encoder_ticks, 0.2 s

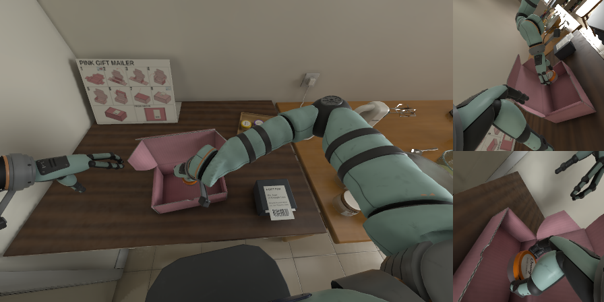R joints 89 35 -87 120 61 -76 68, 411 45 122, 26 -16 -95, 43 90 -3, 48, tips 14 8 104, 18 70 105, 3 68 105. L joints 8 85 7 135 111 -59 -1, 389 250 231, 20 -8 -98, -48 86 -17, 81, tips 13 10 103, 17 -87 105, 3 -90 105. Torso joints 215. Base. Head -11 43. Camera 156 -14 579, 59 -14 -79, -19 -98 3
3060,2446,1063,3415,2741,1185,2820,48,14,8,104,18,70,105,3,68,105,2135,3016,2132,3586,3307,1378,2033,81,13,10,103,17,-87,105,3,-90,105,215,0,0,2048,1924,2542

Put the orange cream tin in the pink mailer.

3063,2349,1063,3307,2726,1181,2845,33,14,23,103,17,60,104,3,64,104,2137,3014,2127,3586,3304,1380,2033,80,13,10,103,17,-89,105,3,-89,105,216,0,0,2048,1926,2542
